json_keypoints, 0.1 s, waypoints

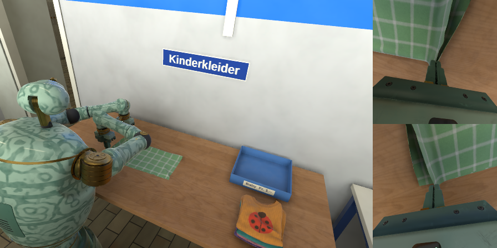R 436 45 868, 1 -9 -100, 0 -100 9, 2. L 617 48 869, 0 -8 -100, 2 100 -8, 2. Base. Camera -312 -745 1665, 80 33 -51, 41 -91 6
{"right": {"points": [434.0, 55.4, 987.9, 435.6, 55.7, 867.4, 435.5, 34.2, 869.3]}, "left": {"points": [617.1, 57.5, 989.0, 617.5, 58.5, 868.5, 617.2, 36.8, 870.3]}, "base": [0.0, 0.0, 0.000]}

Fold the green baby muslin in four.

{"right": {"points": [428.9, 48.9, 997.0, 430.0, 48.1, 876.6, 429.9, 28.2, 878.4]}, "left": {"points": [616.4, 43.8, 998.5, 616.0, 42.4, 878.1, 615.6, 22.5, 880.0]}, "base": [0.0, 0.2, 0.000]}
